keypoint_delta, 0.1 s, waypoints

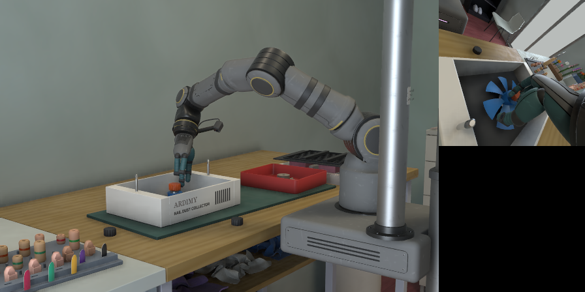R -88 313 1457, 0 100 0, -24 0 -97, 26, tips 13 12 104, 14 63 105, 6 37 62. Base. Camera 385, 0 15 99, 100 1 0

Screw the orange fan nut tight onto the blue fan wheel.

R496500488501501505498501495t500501500i498512499m500500500 B500500500
